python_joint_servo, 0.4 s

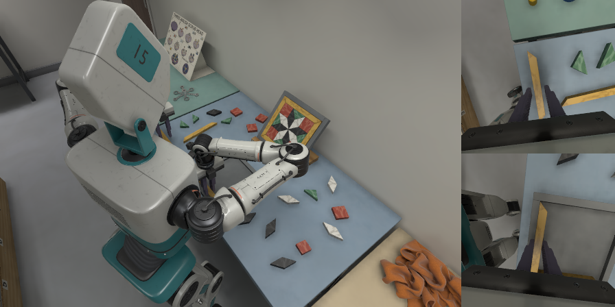R joints 91 20 -100 128 -95 82 38, 273 -42 34, 0 0 -100, 94 -35 0, 20. L joints 103 68 -113 114 90 -78 114, 400 329 37, 0 0 -100, 94 -35 0, 35. Torso joints 360. Camera -171 -483 927, 54 40 -74, 57 -82 -2
right.servo_j([1.582, 0.357, -1.737, 2.237, -1.659, 1.436, 0.671])
right.gripper.move(0.020)
left.servo_j([1.801, 1.194, -1.974, 1.997, 1.574, -1.366, 1.996])
left.gripper.move(0.035)
torso.move(0.360)

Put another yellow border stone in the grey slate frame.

right.servo_j([1.584, 0.356, -1.734, 2.238, -1.655, 1.438, 0.671])
right.gripper.move(0.035)
left.servo_j([1.769, 1.190, -1.984, 1.992, 1.550, -1.335, 2.005])
left.gripper.move(0.017)
